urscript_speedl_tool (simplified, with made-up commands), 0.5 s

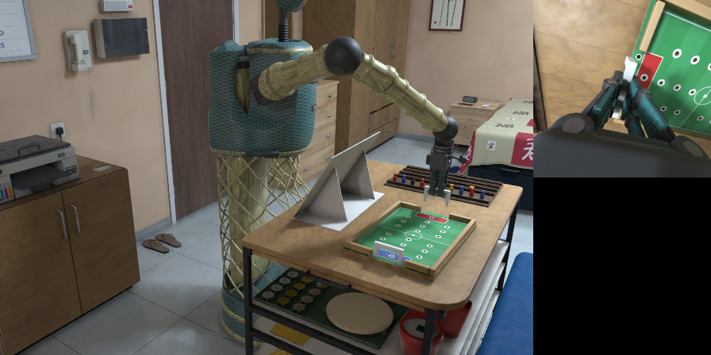R 619 641 1611, 0 100 0, -61 0 -80, 10. Base. Camera 749, 0 34 94, 100 1 0

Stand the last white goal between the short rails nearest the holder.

speedl(in_tool([0.012, 0.037, 0.047, 0.00, 0.00, 0.00]), a=5)
rq_move(255)
set_base([0.000, 0.000, 0.000])
